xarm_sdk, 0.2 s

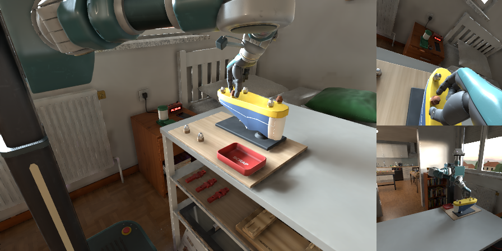R 508 -202 162, -1 0 -100, 43 90 -1, 16, tips 15 25 125, 16 68 125, 7 44 71, -10 41 65, -21 39 59. Base. Camera -50 -673 397, 54 71 -45, 79 -61 -4
arm.set_servo_cartesian([507.6, -201.7, 161.9, -179.7, -0.6, 154.7])
arm.set_gripper_position(138)
arm.move_thumb(15.3, 25.3, 124.6)
arm.move_index(15.6, 68.0, 125.4)
arm.move_middle(6.7, 43.8, 70.6)
arm.move_ring(-9.6, 41.0, 64.5)
arm.move_little(-21.4, 39.1, 58.7)
base.move(0.0, 0.0, 0.0)

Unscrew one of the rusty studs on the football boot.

arm.set_servo_cartesian([507.5, -200.9, 161.7, -180.0, -0.2, 136.9])
arm.set_gripper_position(139)
arm.move_thumb(15.9, 25.3, 124.5)
arm.move_index(15.5, 67.1, 125.4)
arm.move_middle(6.2, 43.7, 72.0)
arm.move_ring(-9.6, 41.0, 65.3)
arm.move_little(-20.7, 39.5, 59.0)
base.move(-0.1, -0.1, 0.0)
